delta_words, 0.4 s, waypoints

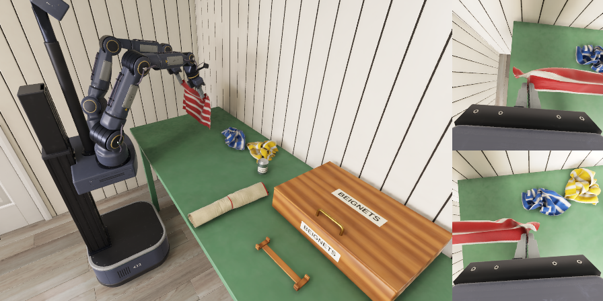R -141 503 1353, 29 94 19, 53 0 -85, 3. L -306 504 1618, 29 94 18, 53 0 -85, 3. Base. Camera 794, 0 55 84, 100 1 0

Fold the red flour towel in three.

R left 1 up 1 open 1 L near 1 open 1 B500500500
